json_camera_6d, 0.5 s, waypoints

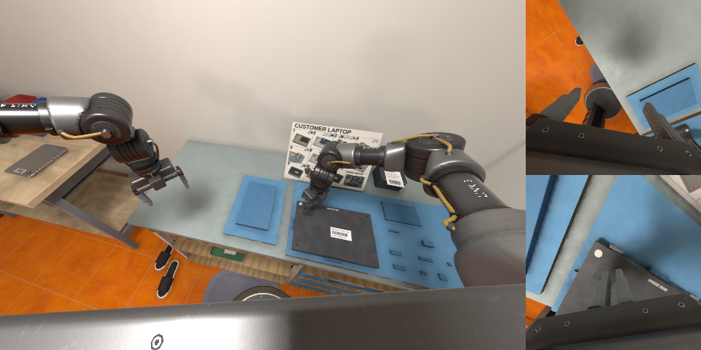R 215 126 782, 0 62 78, 84 -42 34, 11. L -317 60 587, 1 63 78, 82 -45 36, 110. Base. Camera 1593, 0 -63 -78
{"right": {"position": [0.215, 0.126, 0.782], "rotation": [-0.538, -0.660, 0.525, 0.843, -0.421, 0.335], "gripper": 0.011}, "left": {"position": [-0.317, 0.060, 0.587], "rotation": [-0.577, -0.633, 0.515, 0.817, -0.452, 0.359], "gripper": 0.110}, "base": [0.000, 0.000, 0.000]}

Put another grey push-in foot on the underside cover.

{"right": {"position": [0.323, 0.170, 0.750], "rotation": [-0.539, -0.654, 0.531, 0.843, -0.419, 0.338], "gripper": 0.019}, "left": {"position": [-0.315, 0.059, 0.589], "rotation": [-0.577, -0.632, 0.518, 0.817, -0.450, 0.361], "gripper": 0.110}, "base": [0.000, 0.000, 0.001]}
